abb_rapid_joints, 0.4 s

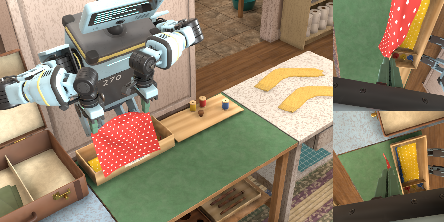R joints 142 56 -96 105 -69 104 -38, 451 -304 1106, -7 0 -100, -100 3 7, 2. L joints 140 -5 -95 69 119 -94 -19, 459 -93 1100, -7 1 -100, -100 4 7, 2. Torso joints 418. Base. Camera 1588 -725 2047, -68 43 -60, 57 82 -5
T_ROB_R: MoveAbsJ [141.9,56.3,-95.8,104.6,-68.6,104.3,-37.9], vmax, fine, tool0;
T_ROB_R: g_MoveTo 1.6;
T_ROB_L: MoveAbsJ [139.7,-5.3,-95.0,68.9,118.7,-93.9,-18.7], vmax, fine, tool0;
T_ROB_L: g_MoveTo 1.7;
Set_torso [417.9];
Set_base [0.0,0.0,0.0];

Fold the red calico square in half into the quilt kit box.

T_ROB_R: MoveAbsJ [144.7,55.4,-93.9,109.6,-57.2,109.3,-31.0], vmax, fine, tool0;
T_ROB_R: g_MoveTo 0.7;
T_ROB_L: MoveAbsJ [139.8,1.6,-92.5,83.9,125.6,-93.2,-8.0], vmax, fine, tool0;
T_ROB_L: g_MoveTo 0.0;
Set_base [-0.1,0.0,0.0];
